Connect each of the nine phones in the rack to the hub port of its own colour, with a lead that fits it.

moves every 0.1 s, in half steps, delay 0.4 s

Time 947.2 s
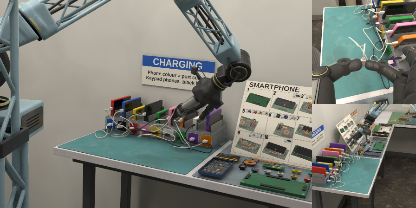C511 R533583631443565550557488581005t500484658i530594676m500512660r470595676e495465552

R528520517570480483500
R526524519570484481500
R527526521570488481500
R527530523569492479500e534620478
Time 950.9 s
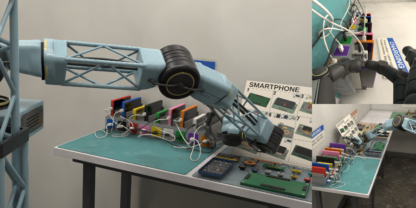C511 R555598652434505575502400508005t500484659i530594676m500512660r470595676e518536546

hold
hold
hold
R498500502
R499500504
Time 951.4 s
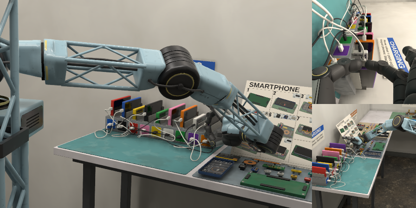C511 R555598653434505575502400508005t500484659i530594676m500512660r470595676e518537546

R499500504
R499500504
R499500506
hold
R501500506
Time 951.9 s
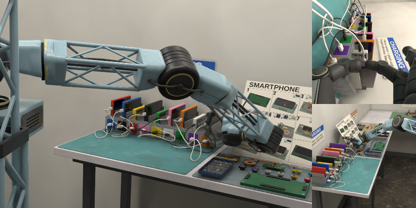C511 R555598653434505575502400508005t500484659i530594676m500512660r470595676e517537547

hold
R501498506
hold
hold
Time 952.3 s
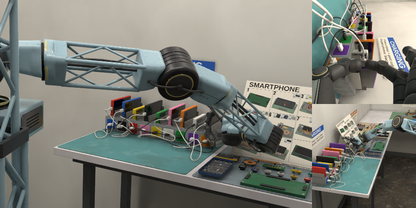C511 R555598654433505574502400509005t500484659i530594676m500512660r470595676e517538548

hold
R503500505
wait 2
R504500507
hold
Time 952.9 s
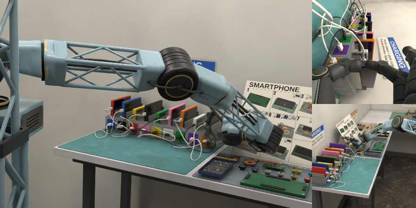C511 R556598654433505574502400509005t500484659i530594676m500512660r470595676e517538548

R502498508
hold
hold
R501500504t500508496m500489494
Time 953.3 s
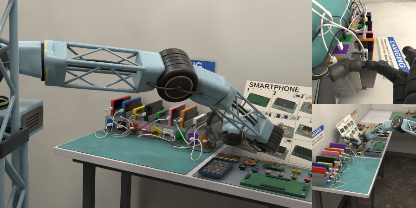C511 R556598655434505575502400509005t500484659i530594676m500512660r470595676e517539549

Rt500501500m500499500
Rt500499500m500501500
hold
Rt500498500m500502500
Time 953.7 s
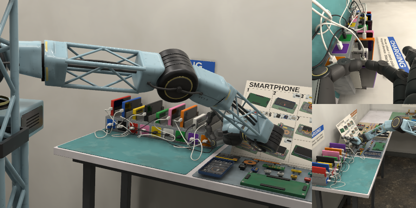C511 R556598655434505575502400509005t500484659i530594676m500512660r470595676e517539549

Rt500498500i500502499m500502500r500502499
Rt500494500m500505500
Rt500494500
Rt500494500
hold
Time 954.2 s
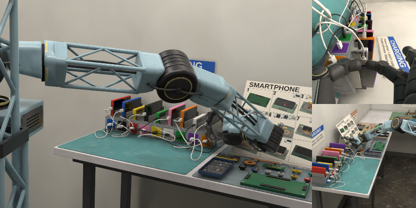C511 R556598655434505575502400509008t500483659i530595676m500513660r470595676e517540549

hold
hold
hold
hold
